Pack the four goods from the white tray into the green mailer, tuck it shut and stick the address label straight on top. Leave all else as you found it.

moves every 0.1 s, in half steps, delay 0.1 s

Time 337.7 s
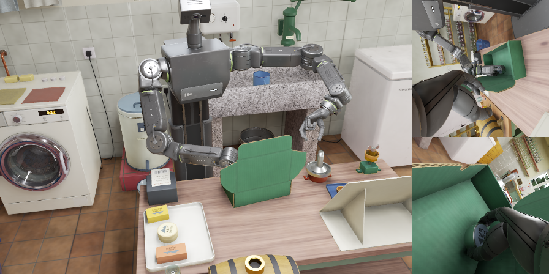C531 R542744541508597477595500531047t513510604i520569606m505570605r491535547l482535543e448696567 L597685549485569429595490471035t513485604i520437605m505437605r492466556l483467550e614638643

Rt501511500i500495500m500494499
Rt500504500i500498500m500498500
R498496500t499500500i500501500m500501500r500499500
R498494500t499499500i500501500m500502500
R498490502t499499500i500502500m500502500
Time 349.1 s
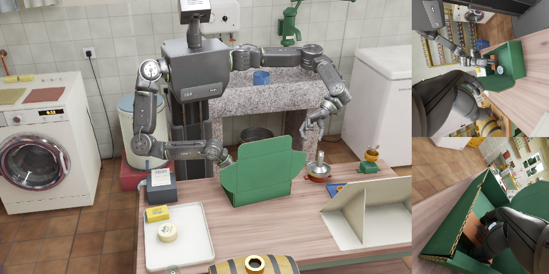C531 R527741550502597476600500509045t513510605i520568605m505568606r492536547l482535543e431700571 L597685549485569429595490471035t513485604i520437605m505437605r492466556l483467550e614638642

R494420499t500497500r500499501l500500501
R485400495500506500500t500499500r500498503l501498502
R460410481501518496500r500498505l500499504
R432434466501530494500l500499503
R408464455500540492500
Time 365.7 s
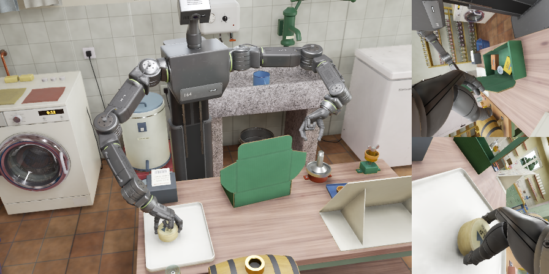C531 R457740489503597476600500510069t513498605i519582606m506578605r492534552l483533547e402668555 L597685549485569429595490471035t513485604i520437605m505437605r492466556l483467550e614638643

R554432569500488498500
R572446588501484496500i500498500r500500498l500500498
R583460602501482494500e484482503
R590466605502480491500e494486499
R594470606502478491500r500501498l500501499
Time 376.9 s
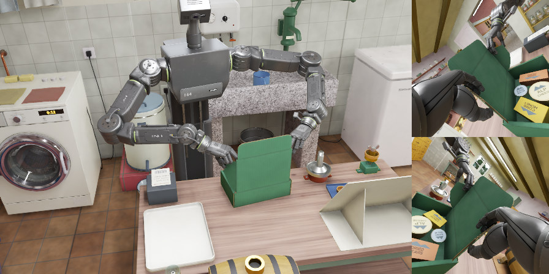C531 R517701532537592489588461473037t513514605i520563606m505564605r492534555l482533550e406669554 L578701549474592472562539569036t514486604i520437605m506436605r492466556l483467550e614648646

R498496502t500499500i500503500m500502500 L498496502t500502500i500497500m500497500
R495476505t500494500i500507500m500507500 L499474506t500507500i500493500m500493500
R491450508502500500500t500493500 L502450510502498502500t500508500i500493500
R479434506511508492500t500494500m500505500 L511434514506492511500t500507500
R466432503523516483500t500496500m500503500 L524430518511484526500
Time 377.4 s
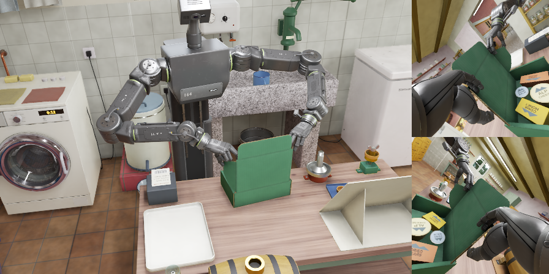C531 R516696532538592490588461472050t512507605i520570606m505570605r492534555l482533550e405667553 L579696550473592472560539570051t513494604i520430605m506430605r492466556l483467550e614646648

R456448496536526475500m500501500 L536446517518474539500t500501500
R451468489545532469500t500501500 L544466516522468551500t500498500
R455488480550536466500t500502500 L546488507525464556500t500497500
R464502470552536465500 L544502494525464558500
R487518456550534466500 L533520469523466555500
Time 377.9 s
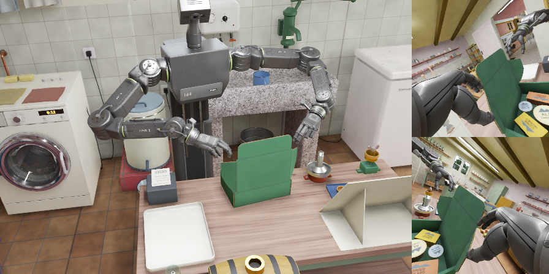C531 R509689531553585505573457447051t512507605i520570606m505571605r492534555l482533550e397667558 L585689553452585477535542584051t513493604i520429605m506429605r492466556l483467550e614645653

R512532445545530469500t500501500 L516532446522470549500e495540452
R538534454532524477500 L488532439515476536500e494544446
R554526473522516486500 L463526448510484522500e492542459
R561516498 L446516466504490511500e493532475
R560508517503504495500 L440508483e494528489
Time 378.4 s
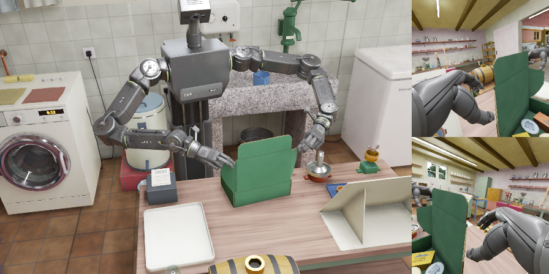C531 R516694523568572515555463425050t512508605i520570606m505571605r492534555l482533550e402676560 L584694542434572477508537592050t512492604i520429605m506429605r492466556l483467550e613652645

R547508532497502496500 L443506501496498503500
R534510538495502495500 L448508514494500501500
R519514543493502495500t502501500 L456512527492500502500e496522523
R509518547493500495500t504502500 L464518535492500500500e496524531
R502524551493500495500 L471526540492500500500t504498501e493530540
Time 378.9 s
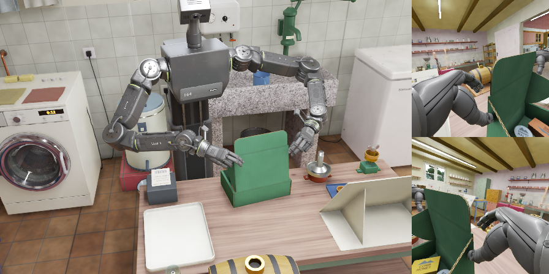C531 R522696528570571513554460426052t509506604i520570606m505571605r492534555l482533550e408683562 L576696544434570474507540592051t509493604i520429605m506429605r492466556l483467550e613655646

R496530552493500495500t505502501 L476530543492500500500t505498501e493528536
R491536551495500495500t506502501 L478536545492500502500t506498501e491530538
R491540547495500495500 L482540544492500502500e489530539
R490546543t506503500 L484544542t505497500e488532535
R491548538 L487548537e486536531
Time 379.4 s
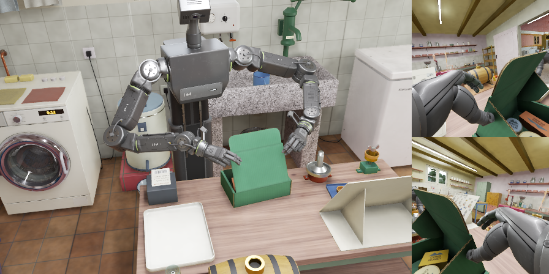C531 R520702538572569510553456427051t513507604i520570606m505571605r492534555l482533550e405691571 L572702553434569471507545589051t513494605i520429605m506429605r492466556l483467550e611661656

R492552534498498500500t504504500 L488552533500504500500t504496500e486536523
R494554530498494502500 L489554529502508498500e485538515
R494556523500484508500 L492554522505516493500e488534500
R496556519500476512500 L493554518508524490500t501496501e489532486
R496548513501470516500t500505501 L496548511510528488500t499495501
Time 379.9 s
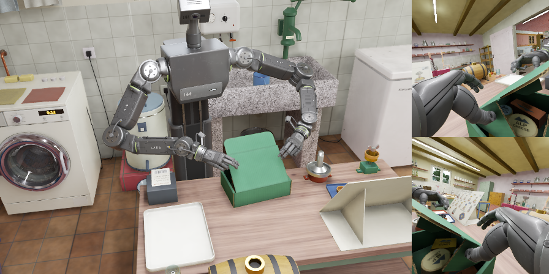C531 R519711544570571513557457430052t516506604i520570606m505571605r492534555l482533550e403693574 L571711559433570475513543589051t516493604i520429605m506429605r492466556l483467550e609666658

R493536505501472516500 L498540509510528486500
R480506500500480512500t499506501 L499526504506522489500t498495500
R465474497498486511500t499505500 Lt498495500
R468438504491484516500t498505500 Lt497497499
R478412514482478524500t498500500e489398445
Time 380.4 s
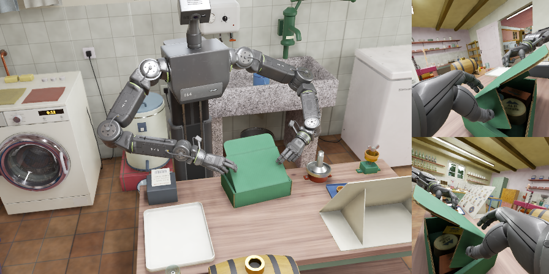C531 R516714545560576524571463440047t515511605i520570606m505571605r492534555l482533550e401680563 L571718560436576489529538588046t514489605i520429605m506429605r492466556l483467550e608669654

R499404525476470533500t498497500e514394434 Lt499500499
R514404530471466540500 Lt499502500
R527410535468462545500 Lt500503500
R534414540466462547500 Lt500503500
R548428550466460547500
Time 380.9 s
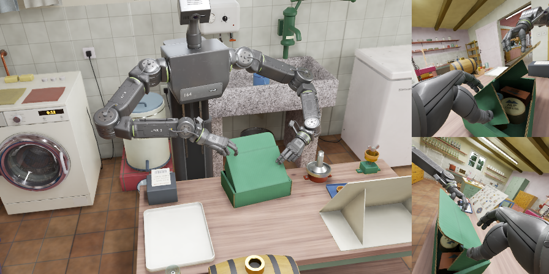C531 R517697549536591519588473462049t513509605i520570606m505571605r492534555l482533550e404662552 L571718560436576489529538588048t512490604i520429605m505429605r492466556l483467550e608669654

R564446557466460545500 Li501501500
R584476565469464541500
R597502571472470536500e670462471
R579526572481478526500e640484487
R549540572487486517500e602500499 Li500501500
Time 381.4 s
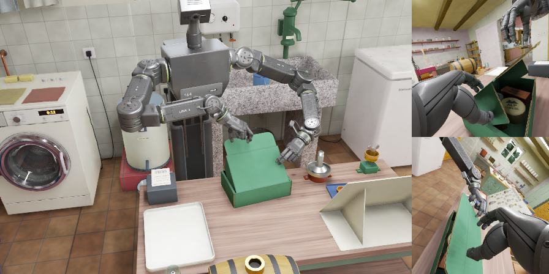C531 R531691560505600504599495488049t513509605i520570606m505571605r492534555l482533550e429649541 L571718560436576489529538588049t512491604i520429605m506429605r492466556l483467550e608669654

R517544566e554518504
R496542556 Lm499501501
R493528538 Lm499501500
Rt502499500
Li499500500
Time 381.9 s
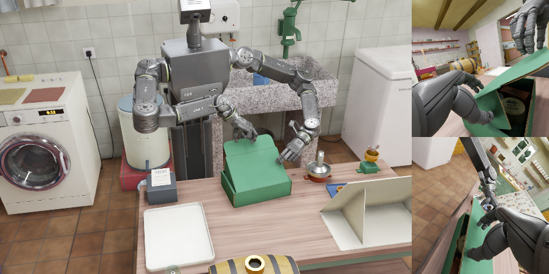C531 R534699570500600500600500492049t511509605i520570606m505571605r492534555l482533550e442652541 L570718560436576489529537588049t512492604i520430605m505430605r492466556l483467550e608669654

Lm501500500
Rt503499500
R496500503t503499499
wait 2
R496500503
L496498501
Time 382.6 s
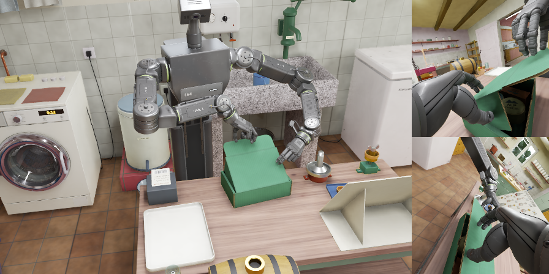C531 R534699571500600500600500492050t512508604i520570606m505571605r492534555l482533550e442652541 L571718560436576489529538588049t512492604i519430605m506430605r492466556l483467550e608669654

R494502503t503500501
hold
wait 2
R495516515t501499500 L507482482508496490500t500502500i500498500m500498500
R491532528 L515466462517492480500t500508500i500492500m500492500
R487550539 L513454439530488468500t500513500i500487500m500487500
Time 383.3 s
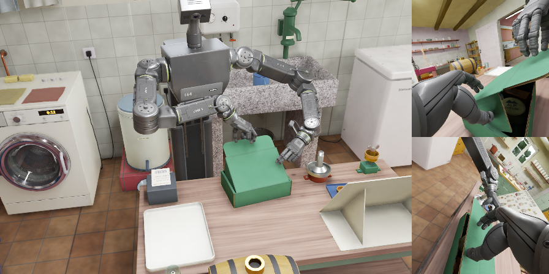C531 R534700571500600500600500492050t513508605i520570606m505571605r492534555l482533550e442653541 L571717560437577489529536588050t512492604i519430605m506429605r492466556l483467550e608669653

R484558544 L497456423538484456500t500513500i500488500m500488500
R484564544 L466476419547480446500
R485566540 L434502423550478441500
R488564535 L413524427549474438500
R490564531 L406540433547474438500
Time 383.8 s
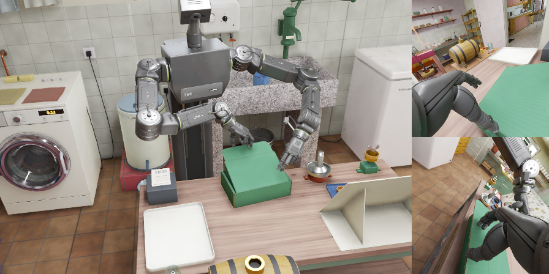C531 R532711579500600500600500492050t513508605i520570606m505571605r492534555l482533550e443662544 L568713547460591508527504596079t512507604i520415605m506415605r492466556l483467550e610662637

R490560524t499500500 L413562452540476443500
R492558522e501536514 L428578473532482453500
R493554518e500530512 L449578498522488467500
R493550518 L468562512
R492548514 L483538516
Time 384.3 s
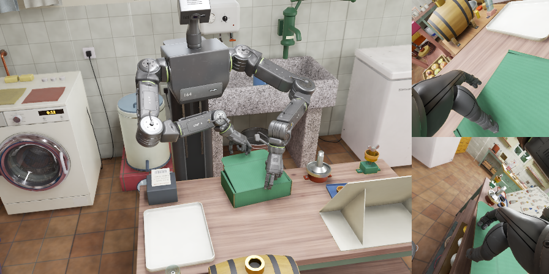C531 R530723583500600500600500492051t513508604i520571606m505571605r492534555l482533550e443670547 L554725539490595530510470595079t512507604i520415605m506415605r492466556l483467550e599666612

R490548512m500499500 L490520512
R488550511
R483552509
R481554508 Li501501500
R483554507
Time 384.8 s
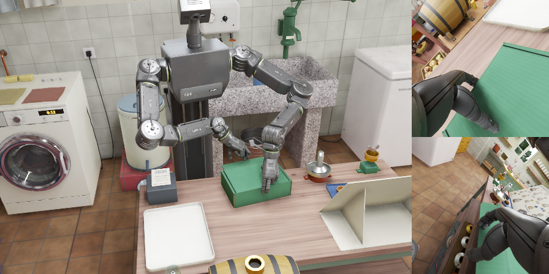C531 R528733586501600500600499493050t513508604i520570606m505571605r492534555l482533550e441677550 L552730541493594532507468595080t512507604i519413605m506415605r492466556l483467550e597668611

R485552507
R487548505 Li501502501
R488534502 Li501503501
hold
R496508499
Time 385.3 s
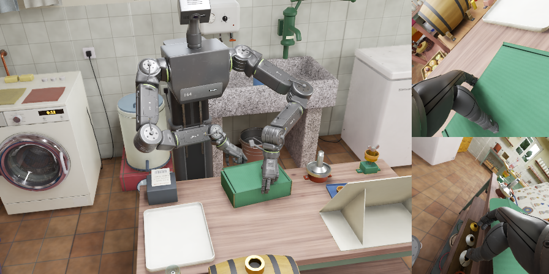C531 R526741587500600500600500493050t513508604i520570606m506570605r492534555l482533550e439681553 L552730541493594532507468595080t512507604i520413605m506415605r492466556l483467550e597668611

Li501503501
Li501504501
hold
R498500498500502500500m498500500 L498500500502500500500
R500492498499504494500r500499500 L500496498513500502500
R500484498499508484500 L501492496525500505500
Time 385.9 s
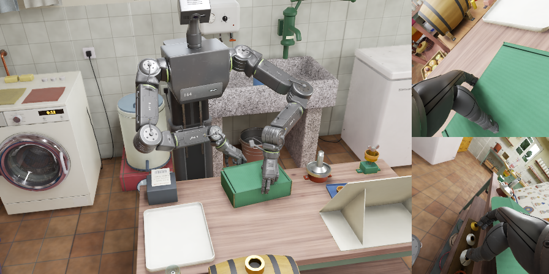C531 R526742587501600500600499493050t513508604i520570606m506571605r492534556l482533550e438682553 L552730541493594533507468594080t512507604i520414605m506415605r492466556l483467550e597668611

R502472498497510474500e461516512 L500490492534500510500i501504501
R503464495496514466500e451522520 L500490490539500511500e470482449
R504462491494516460500m498502500r500501500 L500490490539500511500i500506502e467474443
R508462486494520458500 L500490490539500511500i500507502e464468442
R509468482494522456500 L500492492539500511500e460472442
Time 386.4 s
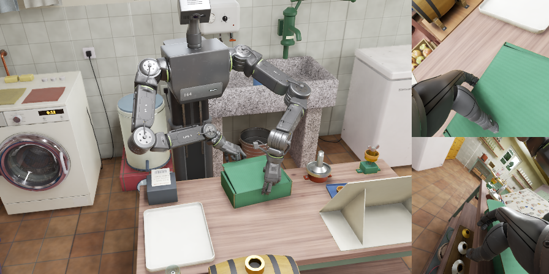C531 R527736588522598496597478486049t513508605i520570606m506568605r492534556l482533550e430687557 L552728539487583555510446584080t512507604i520411604m506414605r492466556l483467550e592664602

R512472475492524459500m497504500 L500492492537502511500i501509503e457474445
R514478467493526463500 L501494494530502508500i501511503m500501500e458482451
R516482458492526467500m496507501 L499496496523502506500m500502500
R517488452495528474500 L498498498519502504500i501513503e468492470
R517490452497526482500m496507500r500499499 L498498500517502505500i501513503m500503500
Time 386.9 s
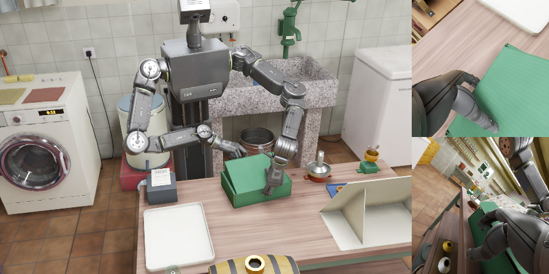C531 R531732583542590487587457476049t513508605i520570606m506569606r492534556l482533550e423693565 L553727537483571568513433573080t512507604i520411604m505413605r492466556l483467550e586661594

R516492454498524488500m497506499 L498498502515502505500m500501500e472488473
R515492460498522492500 L498496500515500503500i500512503
R509494472 L500496502511500502500
Rm499501500
Rm499499500
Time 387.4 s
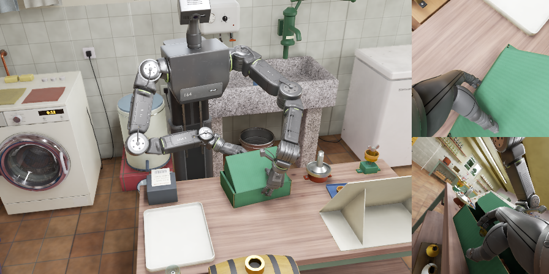C531 R534731575545587480580451465052t513508605i520570606m504575605r492534555l482533550e423697569 L553727537481564575515427566079t512507604i520415606m505415605r492466556l483467550e581659590

hold
R500498498m499498500
Rm500499500
Rm500499500 L496498503498500500500
Rm500499500 L497500507487500496500i500509501e521486512
R500498502 L496502513474502493500i500508501
L496502519466502490500
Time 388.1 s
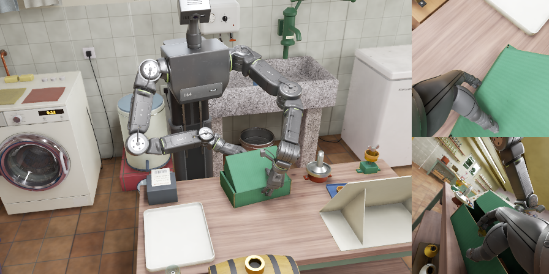C531 R534731575546587480579450465050t513508605i520570606m505571605r492534555l482533550e424697569 L553727537482566573514428568079t512508604i520417606m505415605r492466556l483467550e583658591

R499498504 L494504522461500489500i500505501
R499498504m500502501 L494508522459500490500t500498501i500502501
R499498504m500504501 L494510520459500490500t501496501i500499500
R499498506 L494510520459500490500i500498500e542488541
R498498509m499505500 L494512520462500491500t501497501i500497499
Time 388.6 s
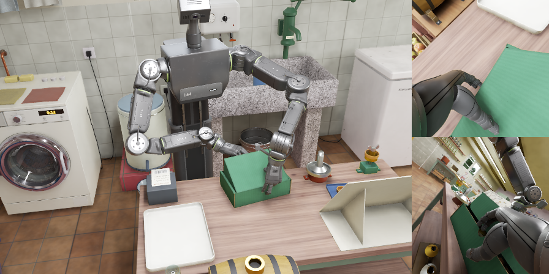C531 R534731575545587480579450464049t513508605i520570606m505568606r492534555l482533550e424698570 L552728539487581557510444582078t512509604i520421607m505415605r492466556l483467550e591655598

R496494513 L493512518460500491500t501497501i500497499
R494488520m499506500 L495514517460500491500i500496499
R491484528 L495514515462500491500
R489482537m499505500 L495514515466500492500
R490484541m500500499 L494510511470500494500
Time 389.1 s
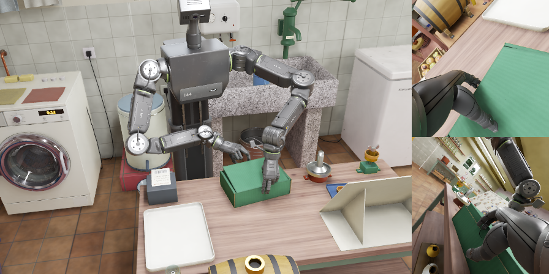C531 R533730578545587480579450464051t513508605i520570606m505572606r492534555l482533550e423699571 L552730540493594535507466594078t512505605i520415606m505415605r492466556l483467550e598654605

R489486537m500498500e500504508 L496508509477502494500t502500500
Rm501497500 Lt503501500
R494494513 L497506507t503501500
Rm500499500 Lt503502500
Lt504502500
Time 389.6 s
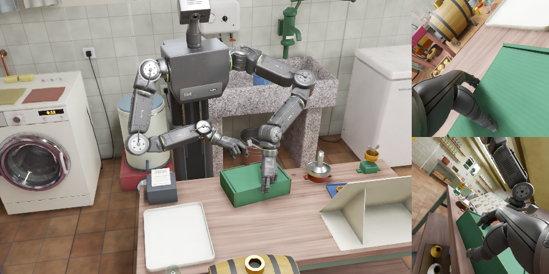C531 R531727584545587480579450464050t513508605i520570606m506571605r492534555l482533550e423700572 L552731541497598522506478597077t511505605i520415606m505415605r492466556l483467550e600655608

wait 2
Lt504502500
Lt505502500
R502498502 Lt505503500
hold
Lt505503499
hold
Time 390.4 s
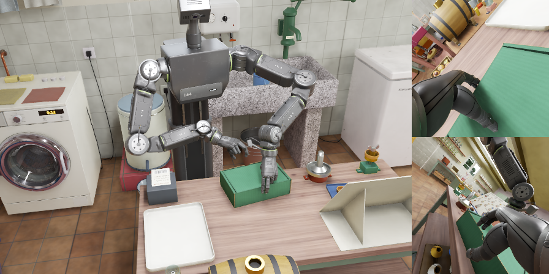C531 R532727584545587480579450464050t513508605i520570606m505571605r492534555l482533550e423700572 L552731541497598522507478597078t512506605i520415606m505415605r492466556l483467550e600655608

Lt505504499
Lt504501500
hold
R494500501t500503500i500498500m500497500 L498498500t502500500i500497499m500497500
R473500499497506494500t500508500i500492500m500492500 L501476496t502501500i500496499m500495501
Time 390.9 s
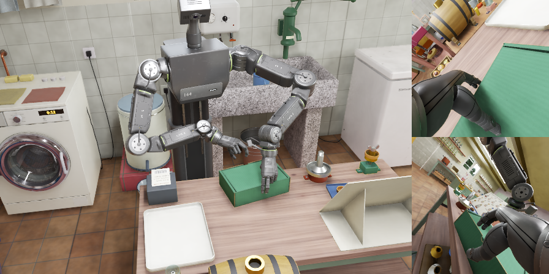C531 R532727584545587480579450464050t513508605i520570606m505571605r492534555l482533550e423700572 L552731541497598522507479597080t515511603i520415606m505415605r492466556l483467550e600655608

R444500496496510489500t500501500i500498500m500497500 L504448491496504501500m500496500
R409500493494518481500t500506499i500498499m500497499e402494541 L509430492494516501500t499500500
R382502492493522477500t500501500i500497500m500498500 L513428495492532502500t497499500
R366502491493524473500t500504500i500495500m500495500 L517440503491544504500t497499500e521462524
R360504490492526471500t500504500i500495500 L520452506491550504500
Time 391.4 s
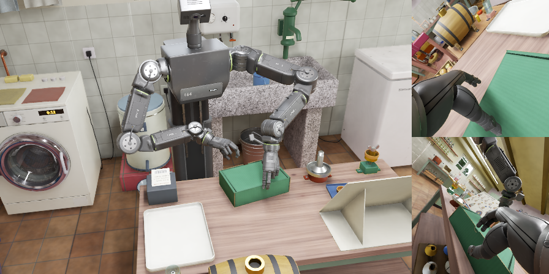C531 R518727583551581473570442459037t513514604i520564605m505564605r492534555l482533550e405698581 L553722540498598519516482597080t514511603i520412605m505410605r492466556l483467550e603649611

R356504491490526471500t500504500m500497500e377446558 L520462508491552504500t499500500
R356504491490528471500t500502500e391438548 L520466510491552504500
R356504491490528471500t500507499i500496499m500496499r500500499l500500499e407434536 L520468510489552504500
R356502491490526469500t499500500i500499500m501500500r500500501l501500500 L521470512489552504500
R356504493490526469500t500504500i500498500m500498500r500501500 L521470512489552504500
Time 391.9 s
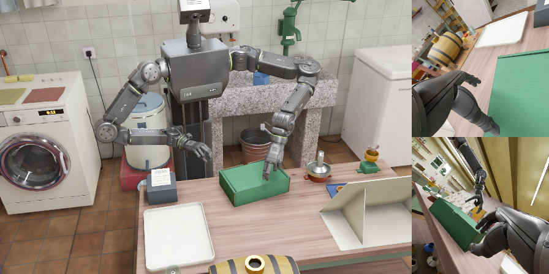C531 R490728580559569458549428451025t513520604i520558605m505559605r492533555l482533549e384686590 L557714541501599513549488586080t513511603i520412605m505410605r492466556l483467550e606646617

R356504493490526469500t500498501i500501501m500501501r500500501l500500501 L521470512491552504500
R356504491492526469500i500501500e450450534 L521470512491552504500
R358504491492528469500t500498500m500501500e455456543 L520470510491552504500
R362504490490526471500e461464550 L518470511491550504500
R370504492491526473500e464470568 L518472511491548504500
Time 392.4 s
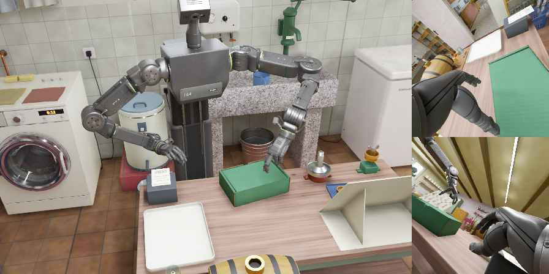C531 R465728578563556446528419449028t513519605i520559605m505559605r492533556l482533550e375678595 L561709543502600506574495567080t513511603i520412605m505410605r492466556l483467550e608646620

R389506493492522477500e470480579 L516476509491542504500
R409504495494518481500e477486582 L514480508493534503500
R438504498496512489500e485490562 L509486506
L505492505498512500500
hold
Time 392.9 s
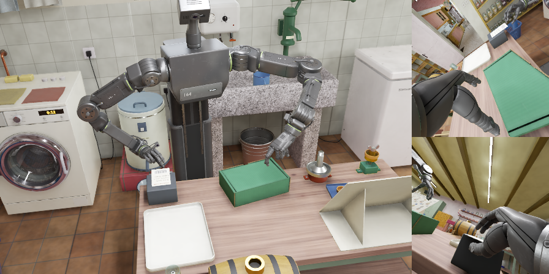C531 R445728576563543435508414450028t513519604i520559605m505559605r492533556l482533550e369673608 L564705544500600500589500546080t513511603i520412605m505410605r492466556l483467550e608647621

L500500502
hold
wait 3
L500500502
L503500504
hold
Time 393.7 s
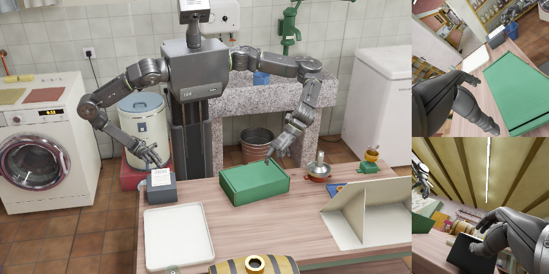C531 R443729576562543434507414450028t513519604i520559605m505559605r492533556l482533550e369673610 L564705544500600500590500543080t513511603i520412605m505410605r492466556l483467550e608647621

hold
hold
R500500492t500502500i500499500m500498500 Lt500493501i500502500m500503500
R502500479t500505500i500496500m500495500e500502502 Lt500488501i500508501m500509500
R504502469t500505500e501504504 Lt500485501i500512500m500513500
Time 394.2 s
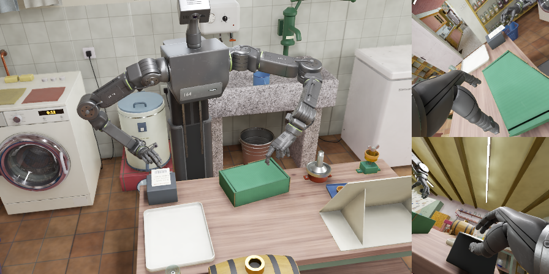C531 R443729574562543434507414450024t513521604i520558605m505557605r492533556l482533550e369673610 L565705544500600500590500543075t513504604i520417606m505414605r492466556l483467550e608647621

R504502467t500505500i500496500m500495500e503506504 Lt500487500m500513500
R504502469t500504500i500496500m500495500e503506504 Lt500488500i500504498m500512500
R503502471t500504500i500496500m500495500e503506504 Lt500493500i500506499m500511500
R502500479t500504500i500496500m500495500 Lt500495500i500505500m500505500
Rt500504500i500496500m500495500 Lt500498500i500505500m500504500
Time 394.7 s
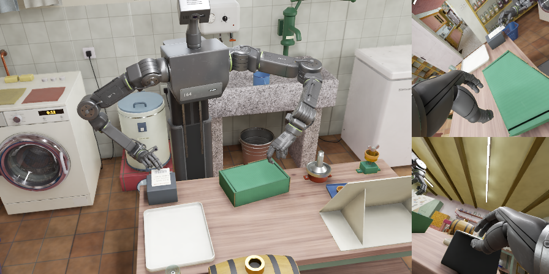C531 R444729568562543434507413450010t513528604i520552605m505549605r492533556l482533550e369674611 L565705544500600500590500543044t513488604i520429605m505432605r492466556l483467550e608647621

Rt500504500i500496500m500495500 Lt500501500i500502500m500500501
Rt500504500i500495500m500495500 Lt500496500i500502500m500502500r500500499l500500499
R500500502t500501500i500495500m500499500 Lt500499500i500502500m500501500r499500500l499500500
Rt499500500i500495500m500500499 Lt500498500m500502499
Rt500503499i500499500m500497499 Lt500501500i500502500m500501500
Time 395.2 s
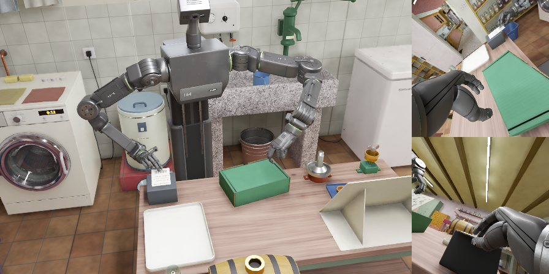C531 R444729568562543434507413450003t513530605i520545606m505547606r492533556l482533550e369674611 L565705544500600500590500543039t513486605i520433605m505434605r491466555l482467550e608647621

Rt501508498i499499499m500494498r500500499l501500499
Rt501511496i499498498m499493497r500500497l501500498 Ll501500500
Rt501510497 Lm500499500
Rr500500497l501500498
Rl501500498
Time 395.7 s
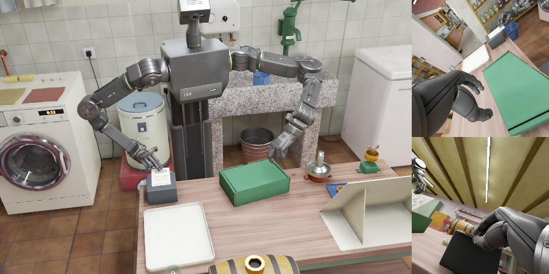C531 R444729568562542434507413451000t513533604i519543604m505547606r492533553l483533548e369674611 L565705544500600500590500543040t513487605i520434605m505434605r491466555l482467550e608647621

R500498500r500500498l500500498
R502482498r500500498l500500498
R502462498r500500498l500500498e487472496
R502432498r500500498e480450490
R504406501t500505498m500496498r500501498l500501498
R523392502500500498500t500503499m500497499
